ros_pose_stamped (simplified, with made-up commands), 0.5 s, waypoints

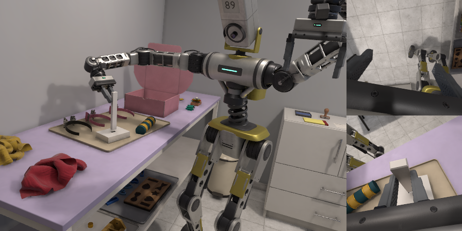R 427 -391 187, -5 76 -64, 100 6 0, 23. L 393 395 441, 0 0 -100, 0 -100 0, 110. Base. Camera 1151 606 498, -72 -63 -29, -67 74 9
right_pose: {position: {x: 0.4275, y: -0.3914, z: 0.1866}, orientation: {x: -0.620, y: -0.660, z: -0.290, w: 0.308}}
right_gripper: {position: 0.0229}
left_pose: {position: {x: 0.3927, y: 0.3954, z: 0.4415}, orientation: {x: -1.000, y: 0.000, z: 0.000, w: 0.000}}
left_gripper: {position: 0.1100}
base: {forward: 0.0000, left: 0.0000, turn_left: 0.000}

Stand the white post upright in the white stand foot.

right_pose: {position: {x: 0.4266, y: -0.3917, z: 0.1835}, orientation: {x: -0.620, y: -0.661, z: -0.290, w: 0.308}}
right_gripper: {position: 0.0000}
left_pose: {position: {x: 0.3925, y: 0.3955, z: 0.4415}, orientation: {x: -1.000, y: 0.000, z: 0.000, w: 0.000}}
base: {forward: 0.0000, left: 0.0001, turn_left: 0.000}
